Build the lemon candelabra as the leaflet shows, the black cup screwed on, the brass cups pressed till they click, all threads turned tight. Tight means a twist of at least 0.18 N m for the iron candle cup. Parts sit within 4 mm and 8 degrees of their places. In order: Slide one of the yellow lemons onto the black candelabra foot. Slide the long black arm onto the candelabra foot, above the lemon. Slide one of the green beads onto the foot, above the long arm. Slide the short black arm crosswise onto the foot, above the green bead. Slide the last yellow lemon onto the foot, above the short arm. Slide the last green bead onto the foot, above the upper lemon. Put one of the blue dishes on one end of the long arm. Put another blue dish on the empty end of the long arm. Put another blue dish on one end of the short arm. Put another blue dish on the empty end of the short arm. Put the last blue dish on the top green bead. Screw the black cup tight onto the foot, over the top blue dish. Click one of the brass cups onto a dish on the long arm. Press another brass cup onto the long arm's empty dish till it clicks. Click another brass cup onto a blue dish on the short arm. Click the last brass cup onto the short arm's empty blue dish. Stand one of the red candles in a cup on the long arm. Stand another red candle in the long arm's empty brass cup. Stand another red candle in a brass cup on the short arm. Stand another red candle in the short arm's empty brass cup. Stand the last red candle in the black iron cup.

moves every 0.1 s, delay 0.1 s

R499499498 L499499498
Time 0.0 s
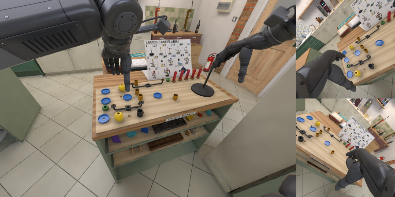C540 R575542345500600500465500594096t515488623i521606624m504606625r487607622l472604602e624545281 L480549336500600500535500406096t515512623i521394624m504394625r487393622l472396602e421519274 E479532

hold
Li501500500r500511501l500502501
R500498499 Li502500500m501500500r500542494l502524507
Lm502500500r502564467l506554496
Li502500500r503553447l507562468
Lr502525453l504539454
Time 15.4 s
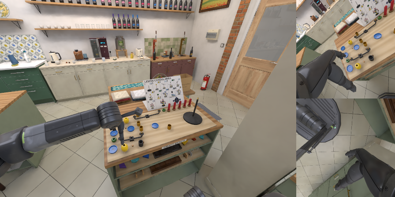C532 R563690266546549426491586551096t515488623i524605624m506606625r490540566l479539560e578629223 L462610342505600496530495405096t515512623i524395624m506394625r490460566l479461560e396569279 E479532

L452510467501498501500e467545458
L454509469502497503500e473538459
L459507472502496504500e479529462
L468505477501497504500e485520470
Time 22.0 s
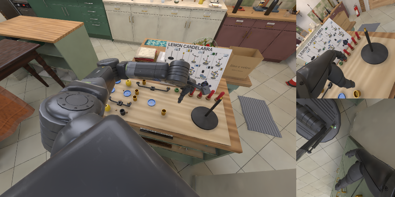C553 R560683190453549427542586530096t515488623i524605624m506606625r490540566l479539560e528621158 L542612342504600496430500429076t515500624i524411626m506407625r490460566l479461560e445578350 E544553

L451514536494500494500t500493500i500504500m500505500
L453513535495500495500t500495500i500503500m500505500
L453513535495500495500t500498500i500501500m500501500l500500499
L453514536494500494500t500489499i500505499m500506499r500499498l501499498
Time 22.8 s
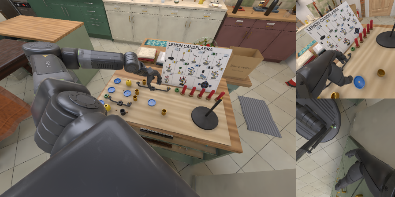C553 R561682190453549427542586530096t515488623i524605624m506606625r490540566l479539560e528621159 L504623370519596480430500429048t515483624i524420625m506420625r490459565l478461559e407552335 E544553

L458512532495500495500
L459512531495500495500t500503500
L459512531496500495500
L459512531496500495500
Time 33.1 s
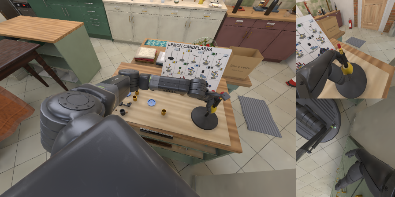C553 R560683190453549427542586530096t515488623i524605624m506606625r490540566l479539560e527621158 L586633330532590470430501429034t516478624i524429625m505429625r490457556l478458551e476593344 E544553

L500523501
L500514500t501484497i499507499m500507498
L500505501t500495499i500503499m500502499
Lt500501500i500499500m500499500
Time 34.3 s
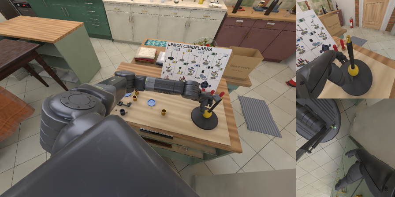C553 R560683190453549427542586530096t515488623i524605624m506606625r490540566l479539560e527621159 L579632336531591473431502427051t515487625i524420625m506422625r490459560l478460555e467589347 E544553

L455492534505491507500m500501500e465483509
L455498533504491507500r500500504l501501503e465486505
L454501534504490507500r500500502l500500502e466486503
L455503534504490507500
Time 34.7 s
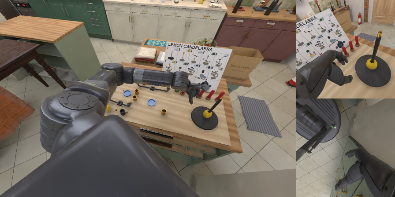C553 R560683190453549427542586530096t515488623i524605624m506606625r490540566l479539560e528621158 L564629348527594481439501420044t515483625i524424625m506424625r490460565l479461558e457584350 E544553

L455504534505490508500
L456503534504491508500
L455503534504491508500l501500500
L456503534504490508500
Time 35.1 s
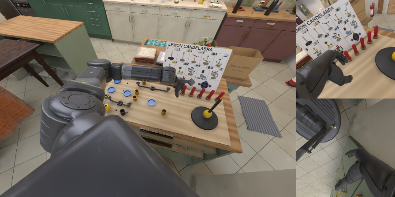C553 R561683190453549427542586530096t515488623i524605624m506606625r490540566l479539560e528621158 L543631364518598491452500412044t515483625i524424625m506424625r490460566l478461560e441578349 E544553

L456504534504490508500e476486497
L456505534503490508500e478485497
L456509534503490508500e480488496
L458515532502491508500e485492496
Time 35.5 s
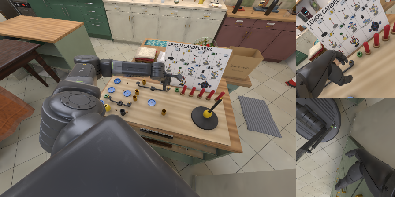C553 R561683190453549427542586530096t515488623i524605624m506606625r490540566l479539560e528621158 L527632376510599497463501407044t515483625i524424625m506424625r490460566l479461560e434574348 E544553

L465521527502493507500
L472523523501495505500
L481521515501497503500
L489516509
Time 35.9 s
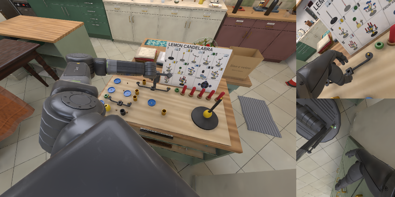C553 R561683190453549427542586530096t515488623i524605624m506606625r490540566l479539560e528621158 L510641388501600500473500404044t515483625i524424625m506424625r490460566l479461560e429572346 E544553

L496510504
L499505502
hold
hold
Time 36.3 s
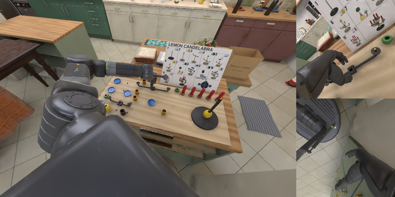C553 R561683190453549427542586530096t515488623i524605624m506606625r490540566l479539560e528621158 L508645390500600500474500403044t515483625i524424625m506424625r490460566l479461560e428573346 E544553

hold
hold
hold
L503499499
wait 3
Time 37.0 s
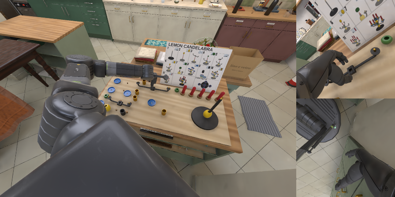C553 R561683190453549427542586530096t515488623i524605624m506606625r490540566l479539560e528621158 L508644390500600500474500403044t515483625i524424625m506424625r490460566l479461560e429573346 E544553

L502505500t500497500i500502500m500502500
L502510500t500495500
L502516500t500498500
L501517500t500495499i500503500m500502500
L501515500t500498500i500502500
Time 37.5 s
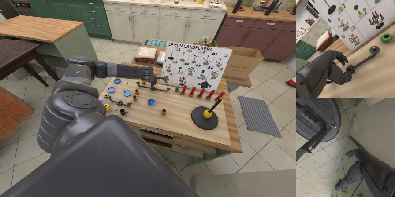C553 R561683190453549427542586530096t515488623i524605624m506606625r490540566l479539560e528621158 L509648390500600500474500403039t515480625i524425625m506426625r490460566l479461560e430574346 E544553

L501510500t500493500i500507500m500507500
Lt500494500i500508500m500508500
Lt500490498i499506499m500505499r500500499l500500499
Lt501480494i499510498m500509497r500500497l500500497
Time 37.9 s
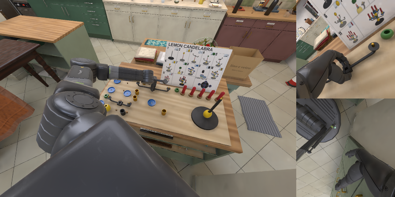C553 R561683190453549427542586530096t515488623i524605624m506606625r490540566l479539560e528621158 L508653390500600500474500403027t516474624i524432626m506432625r490460566l479461560e431576346 E544553

Lt502473490i498513496m499512495
Lr500500497
Lt503474491i498514496m499513495r500500497l501499498
L501498500l501499498
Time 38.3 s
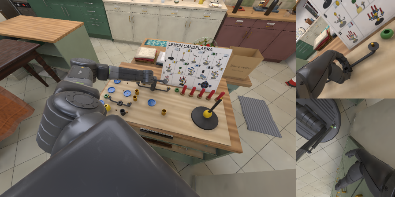C553 R561683190453549427542586530096t515488623i524605624m506606625r490540566l479539560e528621158 L508653390500600500474500403024t515472624i523432625m506432625r490460562l479461557e431577346 E544553

L501496500r500500497l501499498
L502490499r500499497l500500498
L504482498
L510471493t502474491r500499497l500500498
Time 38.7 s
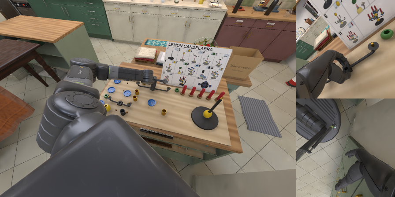C553 R561683190453549427542586530096t515488623i524605624m506606625r490540566l479539560e528621158 L509651389500600500474500403024t516472624i523432625m506433625r490459559l479460554e430575346 E544553

L517462487
L526459480
L532461475r500499499l500499499e518498508
L536464472e526499510
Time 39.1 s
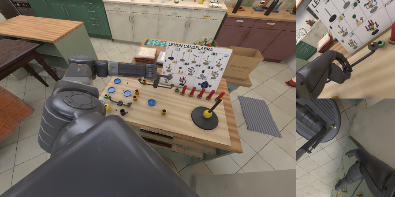C553 R561683190453549427542586530096t515488623i524605624m506606625r490540566l479539560e528621158 L516637384500600500474500403024t515472624i523432625m506433625r490459557l479460552e433574348 E544553

L537466471
L538468470r499499499l500499499
L538468470
L538468470
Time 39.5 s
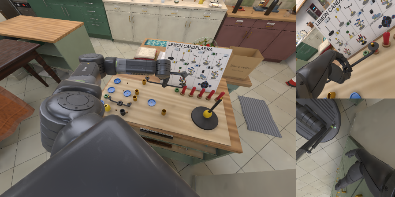C553 R561683190453549427542586530096t515488623i524605624m506606625r490540566l479539560e528621158 L528625374500600500474500403024t515472624i523432625m506433625r490458556l478459551e442574351 E544553

L538469470
L538469469e547497505
L538468469e549494503
L537468470e549491501
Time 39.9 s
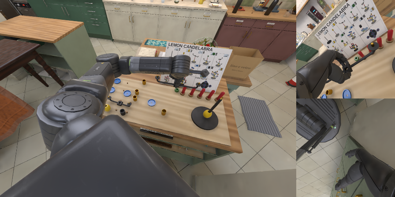C553 R560683190453549427542586530096t515488623i524605624m506606625r490540566l479539560e528621158 L544612360500600500474500403024t515472624i523432625m506433625r489457556l478458551e464574353 E544553

L538469470e551490498
L538471470e549479498
L539473468e548467497
L540476467e548458494
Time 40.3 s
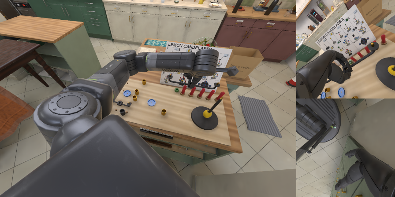C553 R560683190453549427542586530096t515488623i524605624m506606625r490540566l479539560e527621158 L559600348500600500474500403024t515472624i523432625m506433625r489457556l478458551e484566353 E544553

L541481467e547458489
L538489469e542463486
L534494472499500500500e537468484
L524499480e527478486
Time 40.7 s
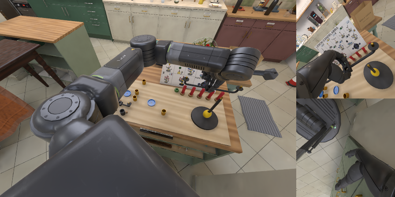C553 R560683190453549427542586530096t515488623i524605624m506606625r490540566l479539560e527622159 L575594335500600500474500403024t515472624i523432625m506433625r489457556l478458551e501552347 E544553

L515499488e516488491
L507500495
L501503500
hold
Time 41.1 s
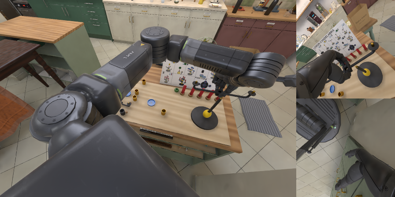C553 R560682190453549427542586530096t515488623i524605624m506606625r490540566l479539560e527621159 L580594330499600500474499403024t515472624i523432625m506433625r489457556l478458551e505548345 E544553

hold
hold
hold
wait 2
L498499501
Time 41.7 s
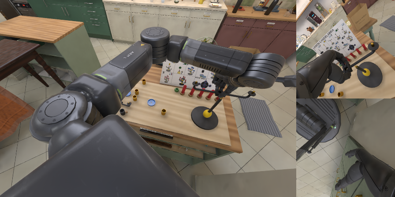C553 R560682190453549427542586530096t515488623i524605624m506606625r490540566l479539560e527621158 L580595330500600500474500403024t515472624i523432625m506433625r489457556l478458551e505549345 E544553

hold
hold
hold
L507500499
L515501497
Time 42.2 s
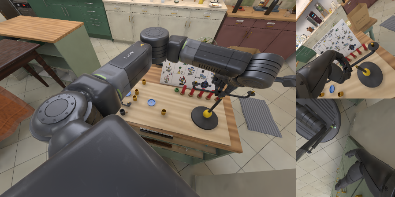C553 R560682190453549427542586530096t515488623i524605624m506606625r490540566l479539560e527621158 L580595331500600500474499403024t515472624i523432625m506433625r489457556l478458551e505549345 E544553

L518503496501500500500
L515504497
L508506498
L502507500500501499500
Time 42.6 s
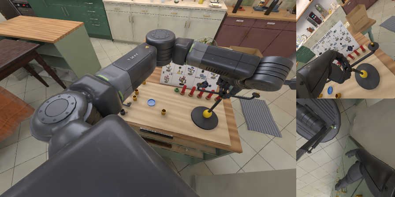C553 R560682190453549427542586530096t515488623i524605624m506606625r490540566l479539560e527621158 L586596329499600500474500403024t515472624i523432625m506433625r489457556l478458551e509550342 E544553

L499508501
L498508501
L499508500
L500509500
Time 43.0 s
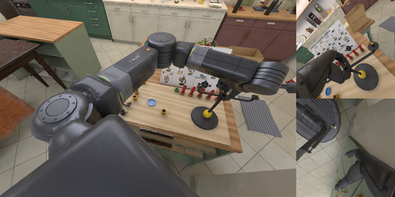C553 R560682190453549427542586530096t515488623i524605624m506606625r490540566l479539560e527621158 L587600329500600500473500404024t515472624i523432625m506433625r489457556l478458551e510552342 E544553

L500509500
L499509501
L499505501
hold
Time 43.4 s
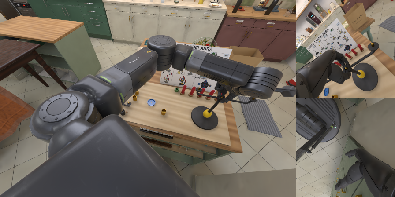C553 R560682190453549427542586530096t515488623i524605624m506606625r490540566l479539560e527621158 L587604329500600500473500404024t515472624i523432625m506433625r489457556l478458551e510554342 E544553

hold
L498507501498500494500e492505505
L497517501497500488500e483513510
L495523502496500484500t501475491i499515495r500499500e476519513
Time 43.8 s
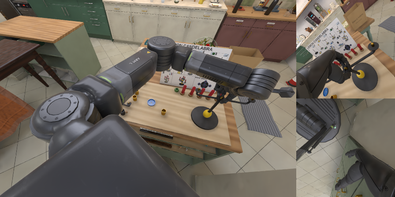C553 R560683190453549427542586530096t515488623i524605624m506606625r490540566l479539560e527621159 L587606329503600500473500404024t515472624i523432625m506433625r489457556l478458551e509555342 E544553

L496523502495500483500e475522512
L496523502495500483500e473524511
L496524501496500485500e476523508
L497527500497500490500e486521502
